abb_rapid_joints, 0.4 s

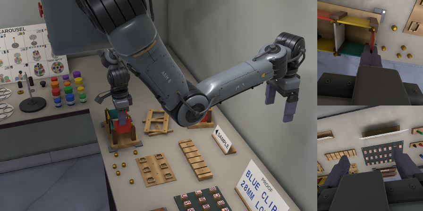R joints 24 -9 -10 79 -14 -105 26, 546 -97 368, 0 0 -100, 0 -100 0, 94. L joints -22 56 -43 99 -24 -39 80, 131 349 121, 0 0 -100, 0 -100 0, 3. Torso joints 752. Base. Camera -82 -958 1035, 23 81 -54, 96 -29 -3
T_ROB_R: MoveAbsJ [23.8,-8.5,-10.1,79.4,-14.2,-104.8,26.5], vmax, fine, tool0;
T_ROB_R: g_MoveTo 94.0;
T_ROB_L: MoveAbsJ [-21.6,56.0,-42.8,98.6,-24.0,-39.0,80.1], vmax, fine, tool0;
T_ROB_L: g_MoveTo 2.8;
Set_torso [752.1];
Set_base [0.0,0.0,0.0];

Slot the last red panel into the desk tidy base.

T_ROB_L: MoveAbsJ [-18.6,49.9,-44.9,88.5,-21.0,-36.2,74.3], vmax, fine, tool0;
T_ROB_L: g_MoveTo 0.0;
Set_base [-0.1,-0.1,0.0];
